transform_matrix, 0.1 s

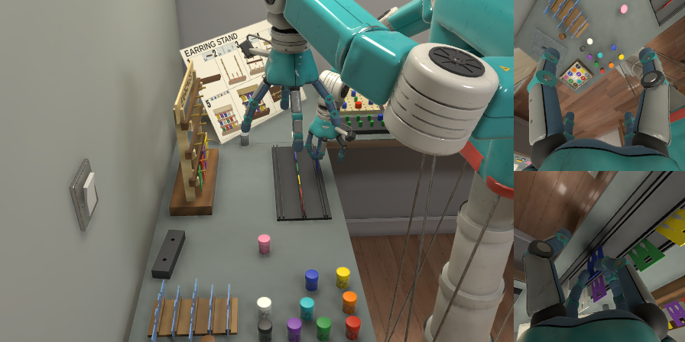R 308 -362 66, 12 -2 -99, 98 -15 12, 56, tips 0 -58 123, 0 0 118, 0 12 123, -30 0 123. L 456 120 428, 0 0 -100, 1 -100 0, 126, tips 0 73 123, 73 0 123, 0 -73 123, -73 0 123. Base. Camera 559 861 812, -5 -84 -54, -100 8 -3
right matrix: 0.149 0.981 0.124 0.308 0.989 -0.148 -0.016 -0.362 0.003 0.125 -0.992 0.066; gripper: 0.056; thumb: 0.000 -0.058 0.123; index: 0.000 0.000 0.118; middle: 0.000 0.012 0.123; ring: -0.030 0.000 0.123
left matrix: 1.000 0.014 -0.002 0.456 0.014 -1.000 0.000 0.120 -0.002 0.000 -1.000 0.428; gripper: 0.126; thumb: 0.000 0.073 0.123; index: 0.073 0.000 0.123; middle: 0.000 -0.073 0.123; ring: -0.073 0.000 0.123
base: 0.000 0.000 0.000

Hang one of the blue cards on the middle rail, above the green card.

right matrix: 0.149 0.981 0.125 0.307 0.989 -0.148 -0.016 -0.362 0.003 0.126 -0.992 0.096; gripper: 0.041; thumb: 0.000 -0.057 0.123; middle: 0.000 0.006 0.120
